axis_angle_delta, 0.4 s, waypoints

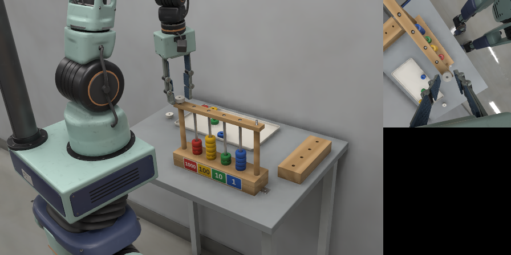R 356 127 224, 0 0 -100, -98 19 0, 42. Base. Camera -379 -819 781, 55 68 -49, 75 -66 -7

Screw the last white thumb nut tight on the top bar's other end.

position: 0.5 0.7 3.2; rotation: 0.00 0.01 1.00 1.5
base: 0.0 0.0 0.0
